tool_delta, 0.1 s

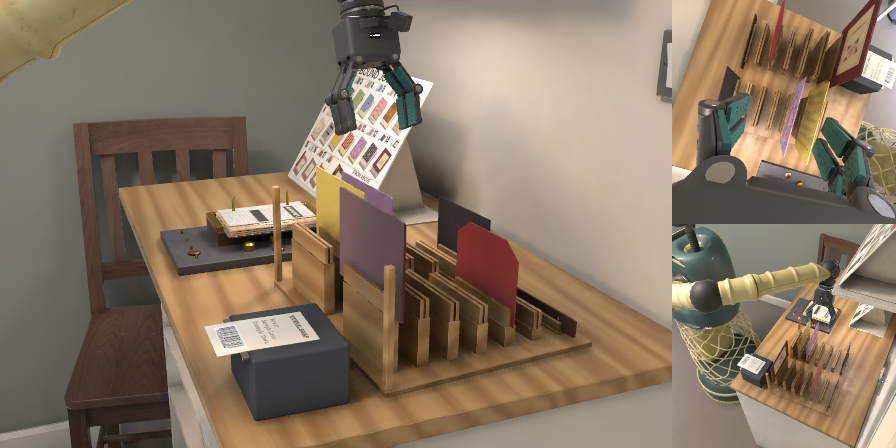R 59 210 1087, 14 94 -31, -91 0 -41, 90. Base. Camera 463, 0 31 95, 100 0 0

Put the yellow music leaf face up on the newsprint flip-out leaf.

R498504500 B500500500
